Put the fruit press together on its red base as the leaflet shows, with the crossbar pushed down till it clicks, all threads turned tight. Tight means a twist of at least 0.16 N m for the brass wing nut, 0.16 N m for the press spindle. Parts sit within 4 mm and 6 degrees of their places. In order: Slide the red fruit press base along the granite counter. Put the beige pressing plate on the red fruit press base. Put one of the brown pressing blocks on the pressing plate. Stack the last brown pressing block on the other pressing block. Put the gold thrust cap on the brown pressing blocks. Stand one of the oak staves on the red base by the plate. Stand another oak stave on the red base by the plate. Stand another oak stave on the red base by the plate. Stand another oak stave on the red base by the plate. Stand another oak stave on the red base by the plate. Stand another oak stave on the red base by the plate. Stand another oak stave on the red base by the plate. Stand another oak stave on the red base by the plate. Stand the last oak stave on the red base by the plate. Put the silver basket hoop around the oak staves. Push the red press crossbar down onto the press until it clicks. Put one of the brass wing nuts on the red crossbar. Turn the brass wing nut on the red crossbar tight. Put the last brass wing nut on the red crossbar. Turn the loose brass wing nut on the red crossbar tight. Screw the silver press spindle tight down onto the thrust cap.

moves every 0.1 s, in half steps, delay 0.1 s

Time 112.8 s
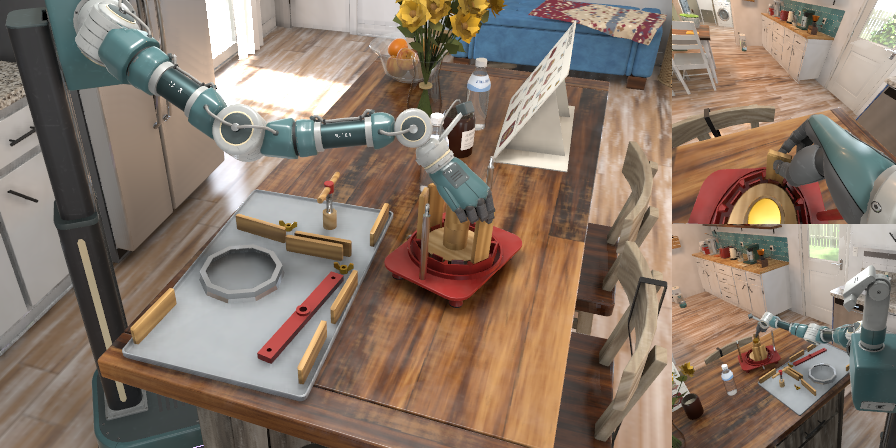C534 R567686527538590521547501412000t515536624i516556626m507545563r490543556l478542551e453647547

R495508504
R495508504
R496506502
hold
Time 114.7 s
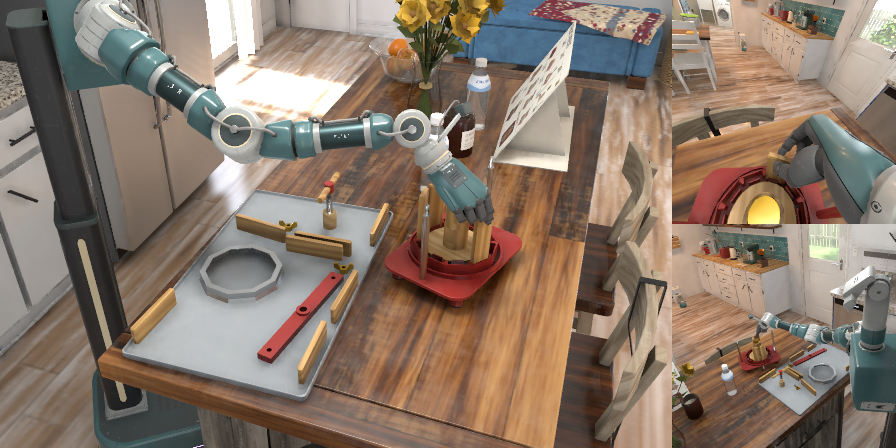C534 R566683528538590521547501412004t515533624i516559626m507545563r490543556l478542551e452647546

R450410490499496504500t500495500i499507499m500499504r500497504l500499503e473484449
R416424481498490506500m500499507r500498507l501498506e446494426
R391448478497486508500i500501500l501498505e422498411
R384474477496486509500m500500503r500500504l500500503
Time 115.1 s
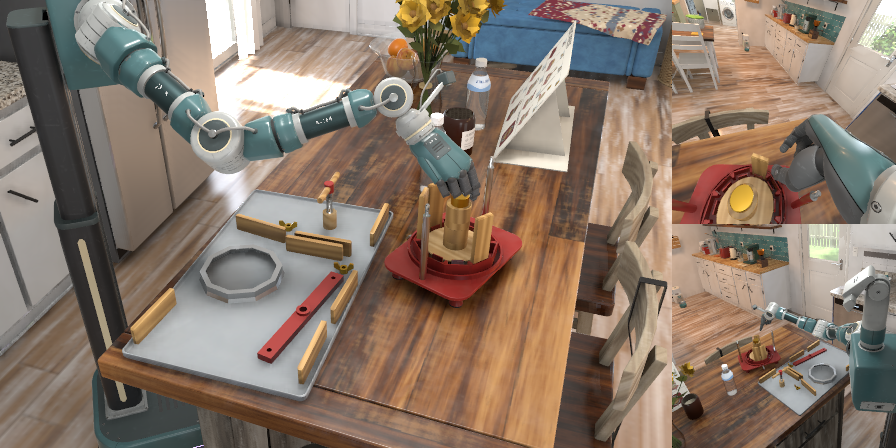C534 R551668523534592521552501414011t515529624i515566625m507544569r490540563l479540556e440646529

R389490478496486509500m500500502r500500502l500500502e407472411
R398502482497486508500m499500502r500500502l500500502e409462421
R410506487497488508500r500500502e417484447
R416508489497488508500m500500502e431526478
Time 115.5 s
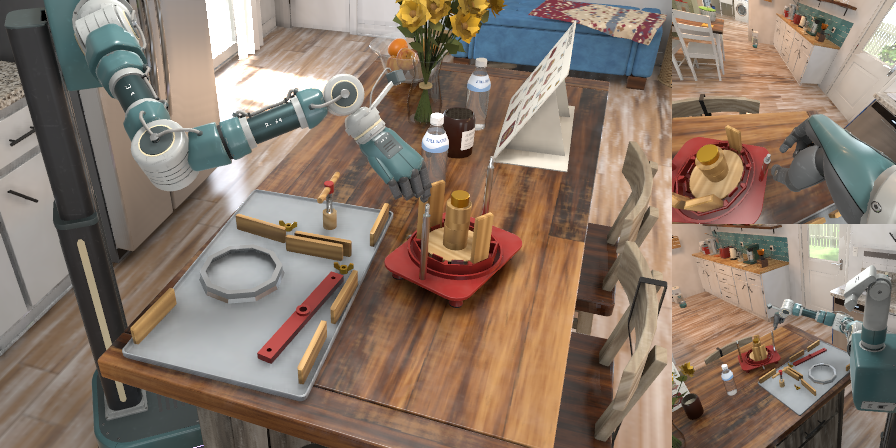C534 R529667518528594521559500419011t515528624i515565626m506544571r490540565l479539559e420641513

R407512484497488508500m500500502e428562498
R391520478494486508500m500500502e415570503
R379526471494486508500m500500502
R375530470493486510500
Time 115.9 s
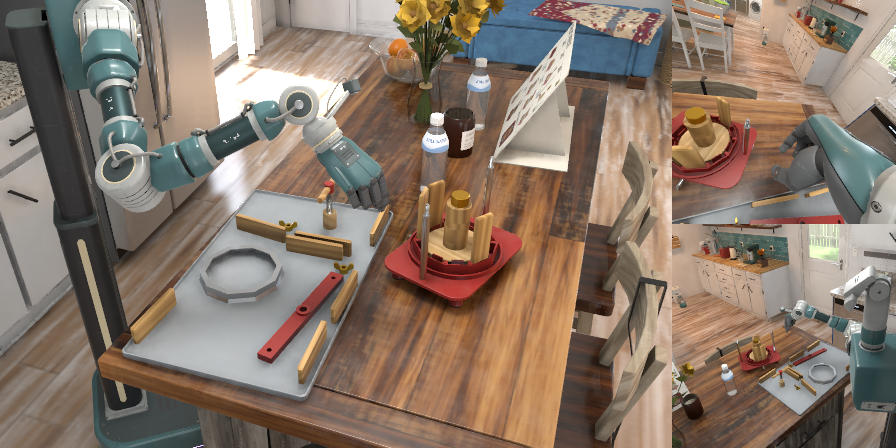C534 R507671514521596520567501426011t515528624i515565626m506543573r490540566l479539559e402655513

R375532470493486510500
R376536471491486508500e391540520
R376540471491486508500e386530524
R378540472492486507500e386524531
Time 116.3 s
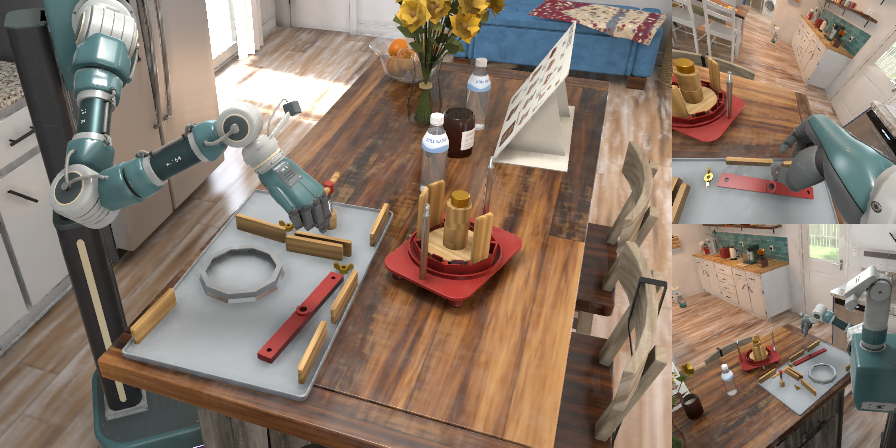C534 R480678507513598516575501433011t515528624i515565626m506543574r490540566l479539559e378664518

R379540474492486507500
R379544474491486508500
R381546475491486508500
R384546474492486507500
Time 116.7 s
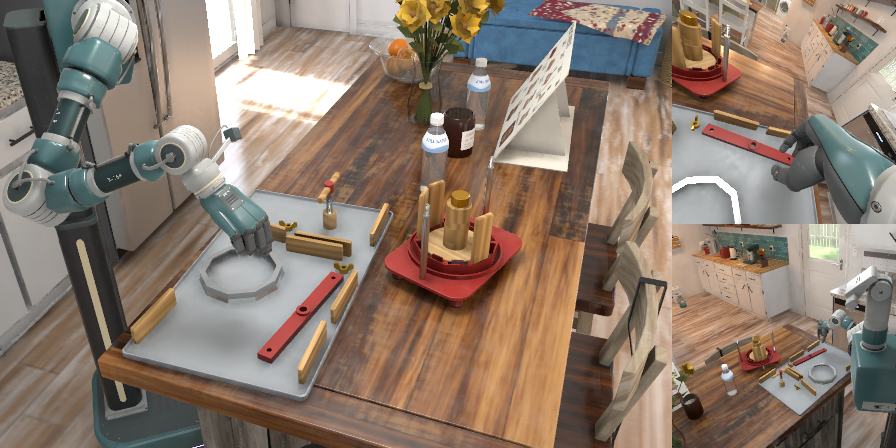C534 R453688501507599512581501442011t515528624i515565626m506543574r490540566l479539559e354667527

R385546476492486507500
R385548476492486507500e422504569
R387550474491488506500e435508576
R390554476491488506500e436494567
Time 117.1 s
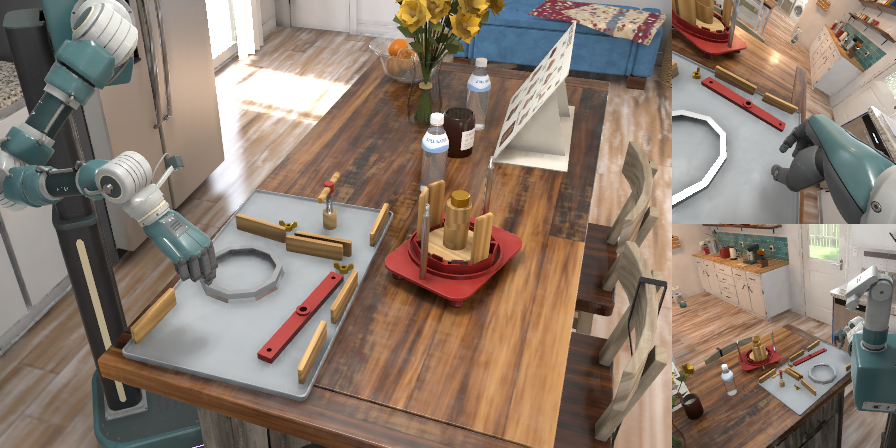C534 R428698495502600506587501450011t515528624i515565626m506543574r490540566l479539559e335667543

R394554477491486506500e442482554
R403554479492488504500
R422548483495492504500
R449536491496494502500
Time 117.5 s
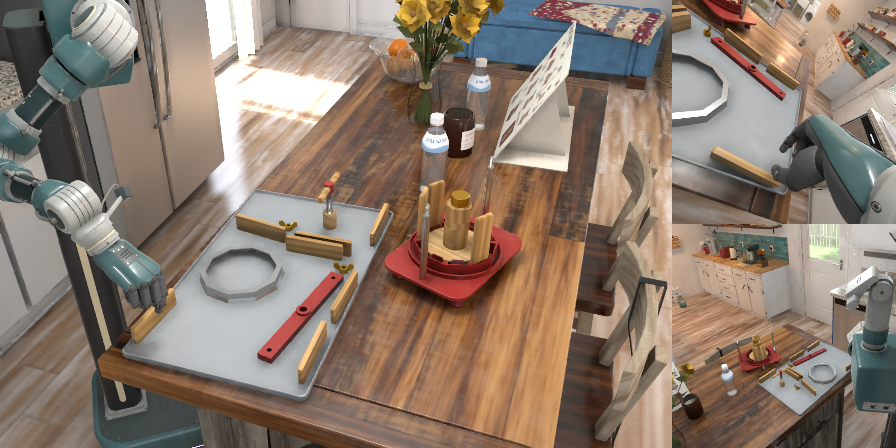C534 R406709490500600501591501458011t515528624i515565626m506543574r490540566l479539559e325663553

R475524496496496502500
R490510500499498502500
hold
hold
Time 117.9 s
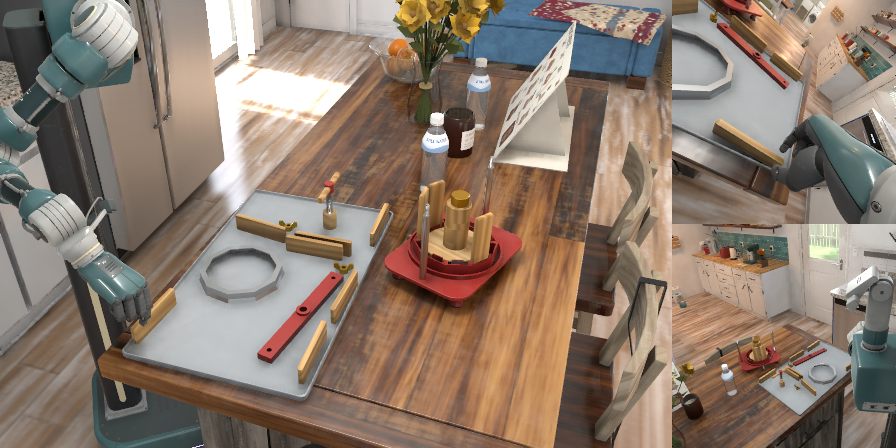C534 R403712489499600500592501460011t515528624i515565626m506543574r490540566l479539559e323663555

R503500502
R505506504
R505514504502500501500
R505522504
R503526502
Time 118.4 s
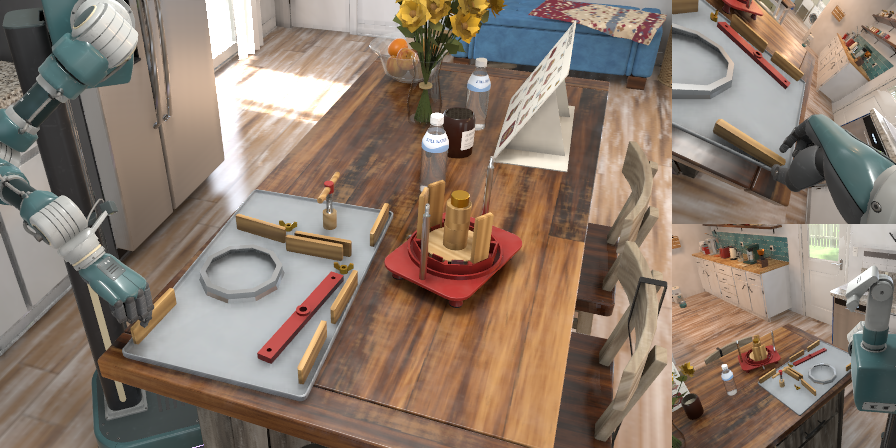C534 R403714489499600501592502460011t515528624i515565626m506543574r490540566l479539559e324664555

R502524504
R500518503
R502510501
R503504502
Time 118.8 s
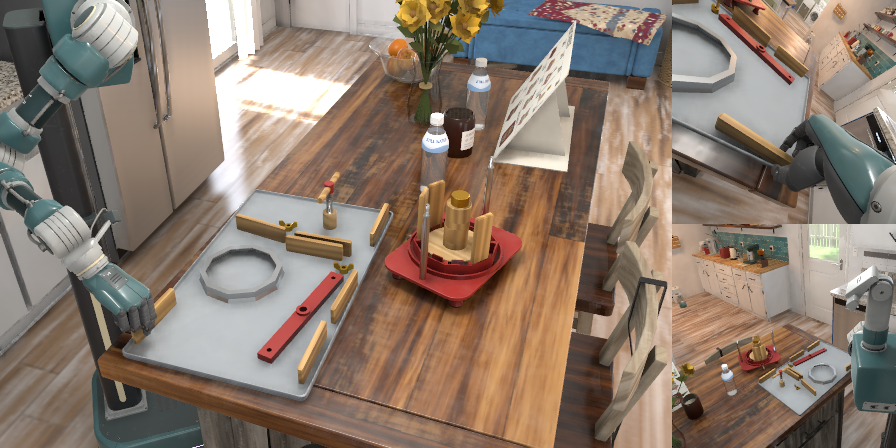C534 R403719489498600501592502460011t515528624i515565626m506543574r490540566l479539559e325666556

hold
hold
R500498503
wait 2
R503500502
R505500504
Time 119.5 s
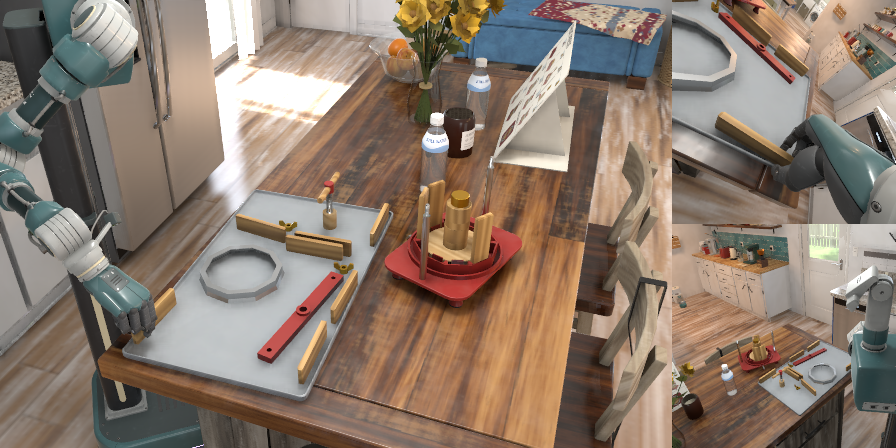C534 R403720489498600501592502460011t515528624i515565626m506543574r490540566l479539559e325666556

hold
R503498502
hold
Rt500502500i500496500
Rt500505500i501494500
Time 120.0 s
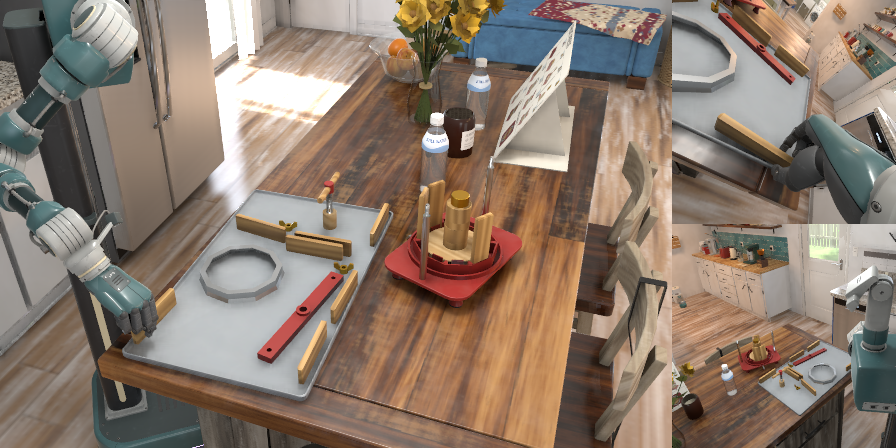C534 R404720489498600501592502460011t515528624i515565626m506543574r490540566l479539559e326666555

Ri501493500
Rt500504500i501493500
Rt499504500i500494500
Rt499504500i500493500
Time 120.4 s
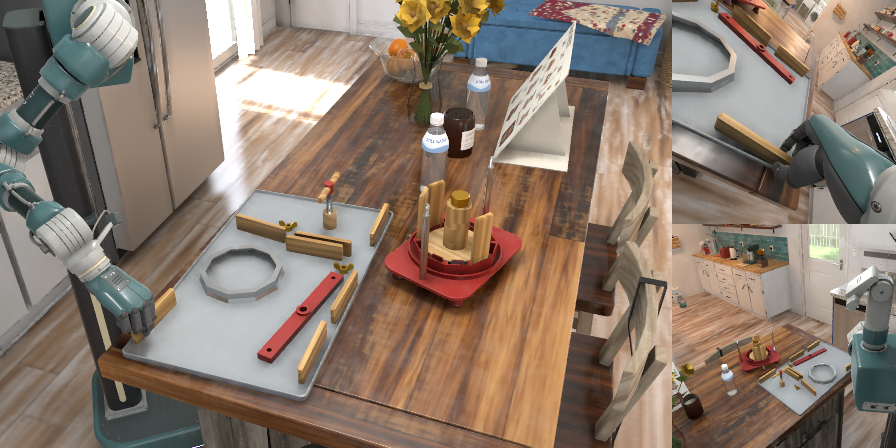C534 R404720489498600501592502460002t515533624i516558626m506543574r490540566l479539559e326666555

Rt500501500i500497499
Rt501502499i501495498m500500499r500500499
R500498503t501503499m500500498r500500498l500500499
R500486503i501497499m500500497r500500497l500500498
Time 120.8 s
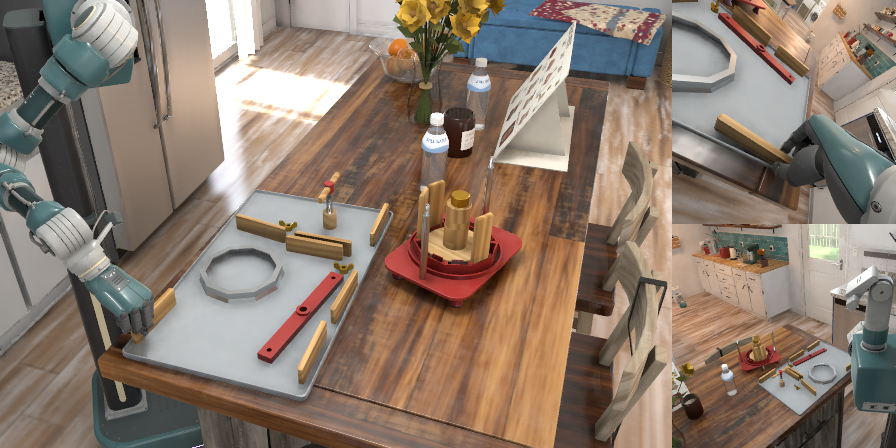C534 R404719489498600501592502460001t515533625i516555626m506544574r490540566l479539559e326666555

R502470504t500503499
R502450504
R500438503503500500500e500492490
R500428503504500498500e509504492
